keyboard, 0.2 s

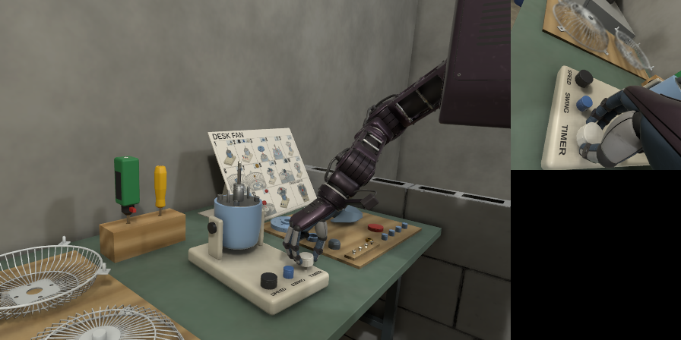R 113 301 645, 1 100 0, -97 1 -23, 21, tips 12 21 104, 20 55 106, 5 56 105, -8 36 47, -19 35 42. Base. Camera 363, 1 20 98, 100 -4 0

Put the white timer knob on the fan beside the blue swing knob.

> a1 f5 x15
